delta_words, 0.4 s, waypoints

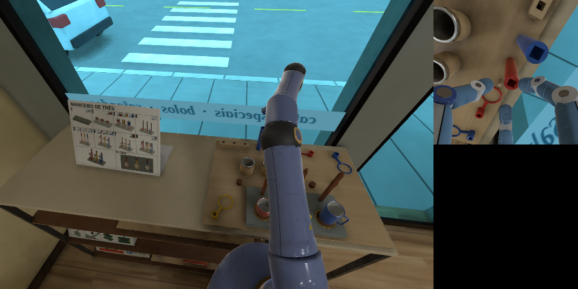R 274 538 622, 1 100 -2, 21 1 98, 38, tips 0 -27 146, 23 14 147, -23 13 147. Base. Camera 698, 0 72 70, 100 0 0

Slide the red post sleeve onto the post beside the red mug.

R left 1 down 7 away 8 tipaway 1 tipleft 1 open 1t500500500i500500500m500500500 B500500500
